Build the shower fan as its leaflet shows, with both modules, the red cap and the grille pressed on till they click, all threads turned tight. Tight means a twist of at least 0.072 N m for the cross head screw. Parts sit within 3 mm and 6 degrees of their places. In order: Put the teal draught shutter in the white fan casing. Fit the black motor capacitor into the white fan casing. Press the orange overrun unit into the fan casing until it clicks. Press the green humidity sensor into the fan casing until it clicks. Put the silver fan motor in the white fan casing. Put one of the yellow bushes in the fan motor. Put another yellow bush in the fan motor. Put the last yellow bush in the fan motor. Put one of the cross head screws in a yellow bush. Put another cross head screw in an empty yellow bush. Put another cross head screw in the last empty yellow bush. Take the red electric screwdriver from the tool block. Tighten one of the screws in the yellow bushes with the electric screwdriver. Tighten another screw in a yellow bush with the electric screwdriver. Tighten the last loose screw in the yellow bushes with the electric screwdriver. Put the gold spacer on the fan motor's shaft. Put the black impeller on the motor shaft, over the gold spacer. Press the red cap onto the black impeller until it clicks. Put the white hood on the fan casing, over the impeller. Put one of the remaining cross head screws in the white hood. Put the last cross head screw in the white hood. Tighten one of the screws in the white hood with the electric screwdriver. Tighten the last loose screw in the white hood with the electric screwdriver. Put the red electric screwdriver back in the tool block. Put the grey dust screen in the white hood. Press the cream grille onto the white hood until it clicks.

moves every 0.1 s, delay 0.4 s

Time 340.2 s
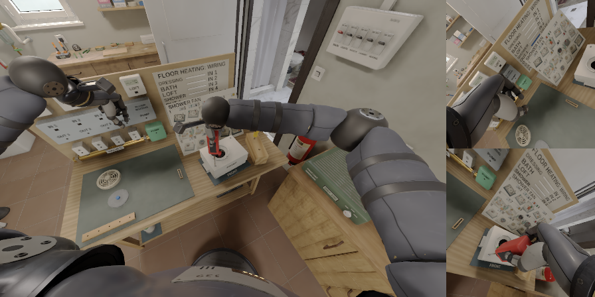C550 R491606351514599503470502595031t535525623i520573626m504568625r488561621l473565609e571557310 L415583350500600500500500400006t515468624i515438625m506456574r490460566l479461559e367567269 E508550

R500507500
R501508500
Rm501494498r500501500
hold
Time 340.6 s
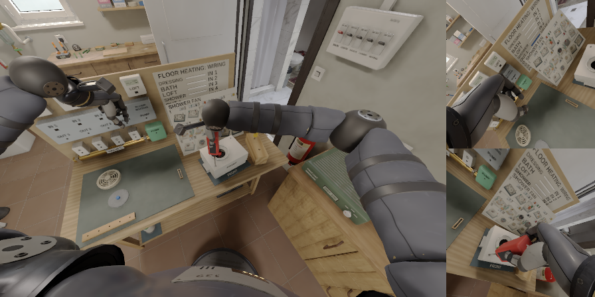C550 R491607351514599503470501596030t535525623i519573626m503568625r488561621l473565609e572558310 L416583350500600500500500400006t515468624i515438625m506456574r490460566l479461559e367567269 E508550

hold
hold
hold
Rt493528491r500499500
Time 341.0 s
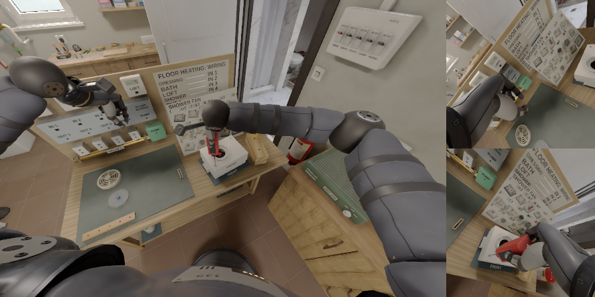C550 R491607352514599504470501595030t535525623i519573626m503568625r488561621l473565609e572558310 L416583350500600500500500400006t515468624i515438625m506456574r490460566l479461559e367567270 E508550

hold
hold
R501507500
hold
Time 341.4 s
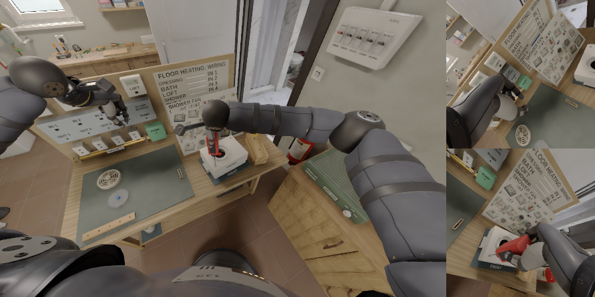C550 R491607352513599503470501595030t535525623i519573626m503568625r488561621l473565609e572559310 L415583350500600500500500400006t515468624i515438625m506456574r490460566l479461559e367567270 E508550

Rt492528491r500501500
hold
R502507499
hold
